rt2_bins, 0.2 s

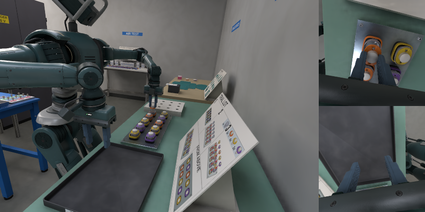R 282 -395 131, 2 11 -99, -98 21 0, 50. L 416 150 85, 0 0 -100, 98 -21 0, 22. Base. Camera 468 -856 414, -1 95 -31, 100 3 7

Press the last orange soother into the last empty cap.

0 128 128 128 128 128 128 138 128 128 116 128 128 127 227 128 128 128
